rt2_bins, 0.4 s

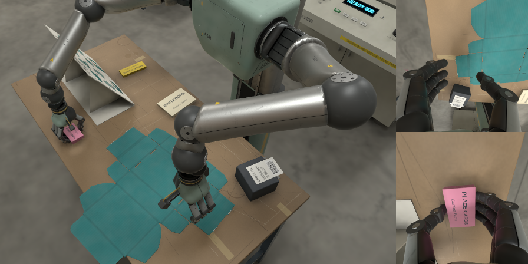R 625 -337 17, 0 0 -100, 100 4 0, 50, tips 0 -36 145, 23 31 146, 0 31 146, -23 31 146. L 502 314 264, -1 0 -100, 0 -100 0, 56, tips 0 38 145, 23 -36 147, 0 -36 147, -23 -36 147. Base. Camera 725 608 1053, -39 -47 -79, -78 63 1

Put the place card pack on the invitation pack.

0 127 128 129 128 128 128 185 128 128 128 128 128 128 128 128 128 128 128 128 128 128 128 128 128 128 141 128 128 128 128 128 128 128 128 128 128 128 128 128 128 128
